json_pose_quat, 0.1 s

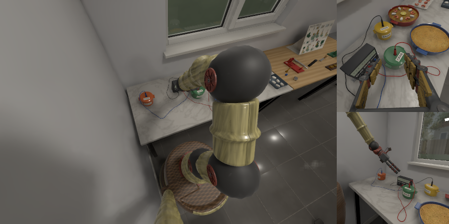R 531 -263 235, 40 -63 -67, -84 -54 1, 60. Camera 37 164 888, 46 -20 -86, -39 -92 0
{"arm": {"position": [0.531, -0.263, 0.235], "rotation": [0.199, 0.803, -0.435, 0.356], "gripper": 0.060}}

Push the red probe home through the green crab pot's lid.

{"arm": {"position": [0.528, -0.252, 0.232], "rotation": [0.188, 0.812, -0.440, 0.335]}}
